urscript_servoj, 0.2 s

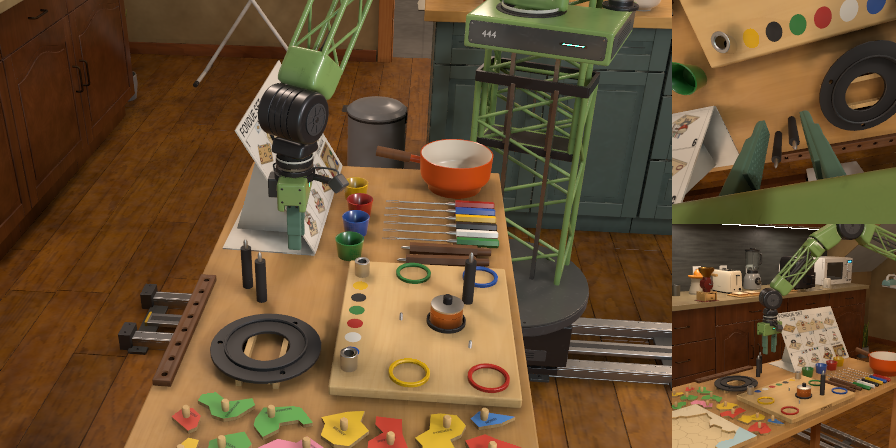R joints 8 65 74 0 41 -120, 1029 -137 129, 0 0 -100, 93 37 0, 41. Torso joints 816. Base. Camera 2158 504 885, -78 -39 -49, -45 89 0
servoj([0.1402, 1.1299, 1.2989, -0.0043, 0.7163, -2.0921])
rq_move(155)
set_torso([0.816])
set_base([0.000, 0.000, 0.0000])

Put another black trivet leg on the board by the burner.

servoj([0.1688, 1.1494, 1.2431, -0.0057, 0.7518, -2.4251])
set_base([0.000, 0.000, -0.0002])
